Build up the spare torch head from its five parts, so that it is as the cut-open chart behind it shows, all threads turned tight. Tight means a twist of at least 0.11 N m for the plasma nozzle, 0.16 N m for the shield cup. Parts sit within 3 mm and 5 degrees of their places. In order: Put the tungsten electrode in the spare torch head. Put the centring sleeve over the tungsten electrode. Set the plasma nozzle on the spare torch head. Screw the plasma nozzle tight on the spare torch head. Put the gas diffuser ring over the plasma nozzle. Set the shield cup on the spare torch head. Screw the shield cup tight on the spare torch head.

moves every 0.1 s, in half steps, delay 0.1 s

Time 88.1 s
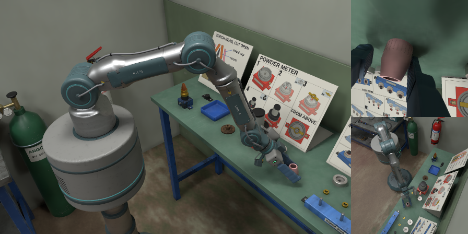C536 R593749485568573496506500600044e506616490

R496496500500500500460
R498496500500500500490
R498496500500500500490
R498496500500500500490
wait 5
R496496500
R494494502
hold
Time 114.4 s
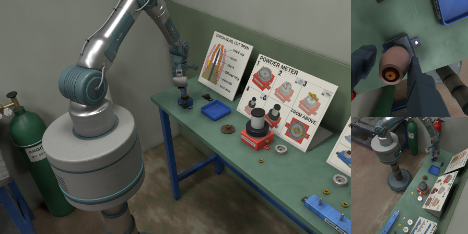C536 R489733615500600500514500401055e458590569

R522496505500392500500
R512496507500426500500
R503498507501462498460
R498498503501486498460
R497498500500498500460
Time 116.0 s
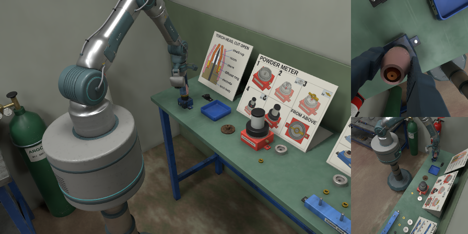C536 R486733616501600499458500409043e455589570

R483498515504618502500
R487498518503620503500
R492498519503620502500
R497498520504618501500
R503498521504618501500
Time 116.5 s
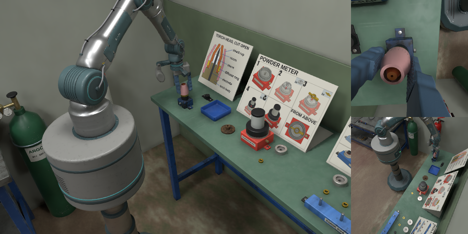C536 R483733620500600499400500498043e453591573

R508498517504618500500
R511498515502618499500
R514498512503618501500
R518498507503618500500
R519498503503618499500
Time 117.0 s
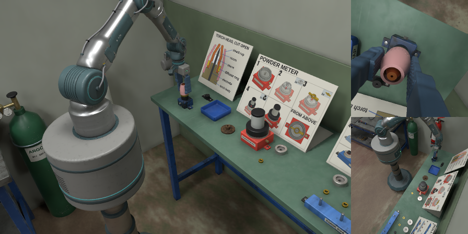C536 R486733625499600499455501589043e455594574

R522498500503618499500
R521498495502618498500
R519498490502618498500
R516498484501618497500
R514498480502618499500
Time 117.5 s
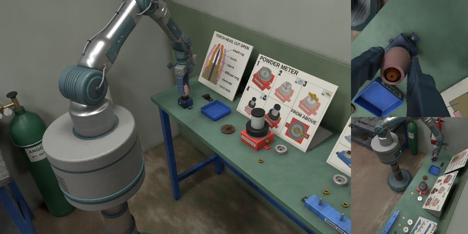C536 R492733625499600500560501580043e458596572

R509498478500620500500
R505498477498618499500
R500498477498618499500
R495498477498610500500
R495498484498568500500
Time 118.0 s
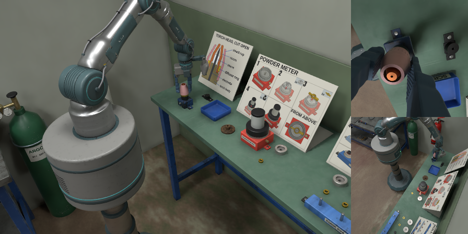C536 R494733620500600501598500481043e459593570

R496498493498524501500
hold
hold
R497498499500500500512
hold
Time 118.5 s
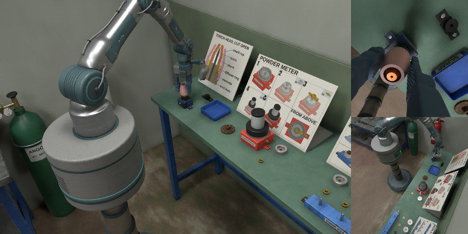C536 R494733618500600500592500461043e459593570

hold
hold
R497498499500496500500
R502498499500486500500
R505498502500472500500
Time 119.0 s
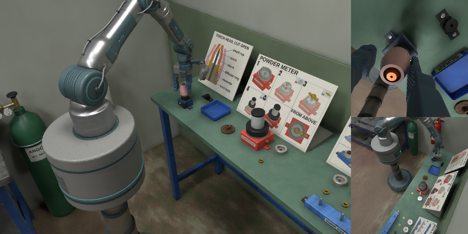C536 R494733618500600500593500463056e459593570

R506498511500438500500
R503496516500406500500
R497496519500392500500
R491496520500390498500
R487498517502390499500
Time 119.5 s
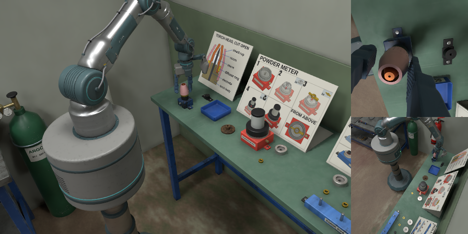C536 R494733623499600499593501535056e458596572

R485498517502390501500
R483496512500390500500
R478496508500390500500
R477496503502392499500
R477498498502392499500
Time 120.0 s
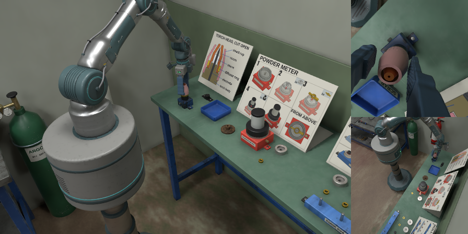C536 R489733627500600500517500599056e455595574

R477498492500390500500
R480498487500396500500
R488496487500428500500
R497496489499464502460
R500498493499488502460
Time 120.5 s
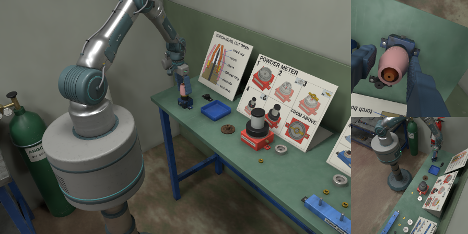C536 R485733625500600500437500578056e454593574

R501498496500498500460
hold
R500496497500500500460
R500496497500500500490
R501496498500510500490
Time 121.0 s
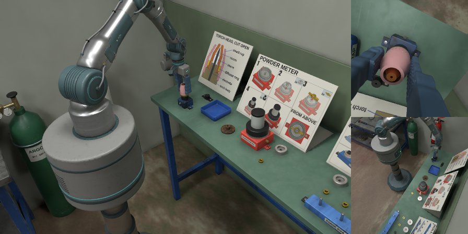C536 R485733625500600500435500576044e454593574

R507496501500550500490
R515498504500594500500
R520498503500614500500
R520496498500616500500
R521496492500618498500
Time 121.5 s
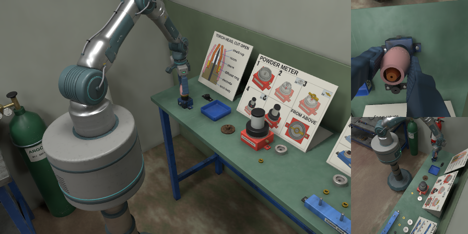C536 R489733626499600500499500600044e456595574

R519496488500618498500
R516496484500618500500
R512496481500618500500
R513498473499620499500
R509498470497622501500
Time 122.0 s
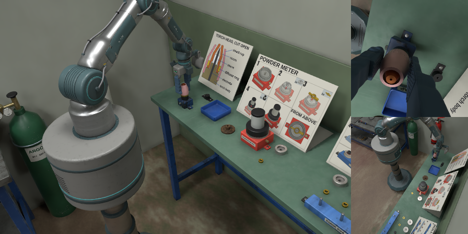C536 R493733624500600501588500547044e458595572

R502498468500622500500
R495498469500614500500
R492498477496570504500
R492496488498526501500
hold
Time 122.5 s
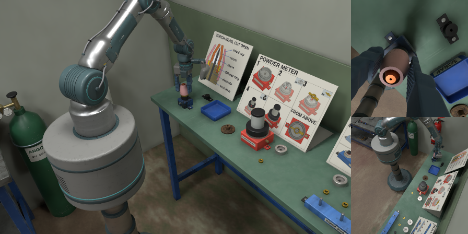C536 R494733619500600501592500462044e459593570

hold
R495498493498500501514
hold
hold
hold
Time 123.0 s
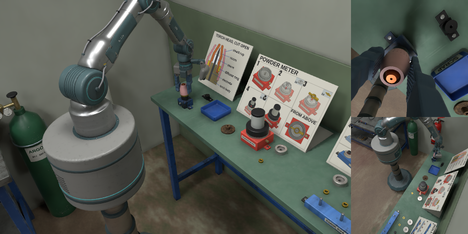C536 R494733619500600500592500461057e459593570

hold
hold
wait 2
R498478496
R500456496
R501430497502496499500
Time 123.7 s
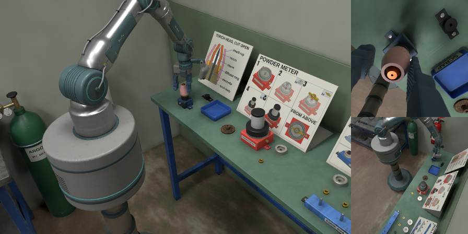C536 R494729619500600500592500461058e458590569

R500424496502488499500
R498438494506464493500
R493462494508440488500
R491476496510422485500
R489482496511410480500
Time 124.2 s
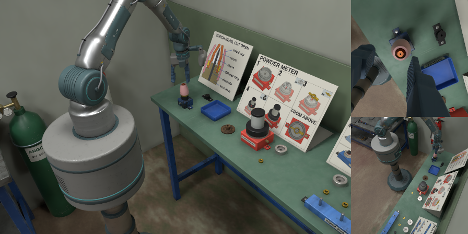C536 R493716618506600507600494501058e453578563

R488484494510406476500
R489482496509404473500
R489482496508406469500
R489484495505408466500
R486484495502408463500
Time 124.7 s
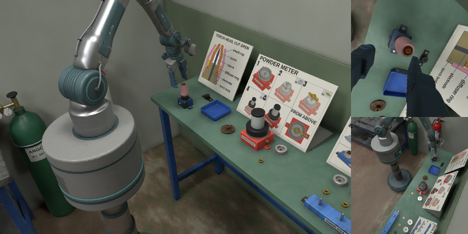C536 R490712617518595526557468576058e449570558

R488484494499410458500
R491482496497418459500
R490484495496428461500
R489486496494432459500
R490486494493426452500
